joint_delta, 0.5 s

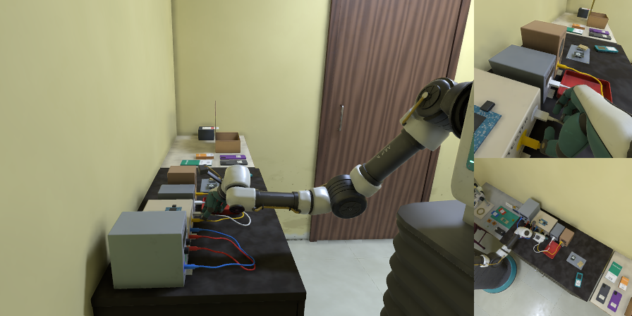R joints 21 24 71 -15 -69 105, 534 -529 36, 49 -2 -87, -12 -99 -5, 14, tips 18 25 107, 18 65 108, 7 43 74, -10 40 66, -21 39 59. Torso joints 457. Base. Camera 595 436 538, -17 -94 -30, -98 17 1

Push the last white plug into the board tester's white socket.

R503500494498503500490t499506500i500493500m500500499r500500500l500500500 B500500500
